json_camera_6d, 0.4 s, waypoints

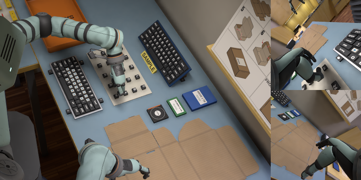R -23 251 1297, -7 59 80, 96 -17 21, 81, tips 13 -10 103, 18 89 104, 3 90 105. L -67 1 1670, -7 59 80, -43 -74 51, 11, tips 14 -22 91, 15 -56 91, 5 -37 63. Base. Camera 1393, 7 -59 -80
{"right": {"position": [-0.023, 0.251, 1.297], "rotation": [-0.259, -0.788, 0.559, 0.963, -0.166, 0.212], "gripper": 0.081, "thumb": [0.013, -0.010, 0.103], "index": [0.018, 0.089, 0.104], "middle": [0.003, 0.090, 0.105]}, "left": {"position": [-0.067, 0.001, 1.670], "rotation": [-0.901, 0.307, -0.308, -0.429, -0.744, 0.513], "gripper": 0.011, "thumb": [0.014, -0.022, 0.091], "index": [0.015, -0.056, 0.091], "middle": [0.005, -0.037, 0.063]}, "base": [0.000, 0.000, 0.000]}

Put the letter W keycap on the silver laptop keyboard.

{"right": {"position": [-0.022, 0.251, 1.297], "rotation": [-0.259, -0.788, 0.559, 0.963, -0.166, 0.213], "gripper": 0.081, "thumb": [0.013, -0.010, 0.103], "index": [0.018, 0.089, 0.104], "middle": [0.003, 0.090, 0.105]}, "left": {"position": [-0.069, 0.024, 1.701], "rotation": [-0.901, 0.311, -0.302, -0.429, -0.742, 0.515], "gripper": 0.012, "thumb": [0.015, -0.022, 0.090], "index": [0.014, -0.056, 0.091], "middle": [0.005, -0.037, 0.063]}, "base": [0.000, 0.000, 0.000]}
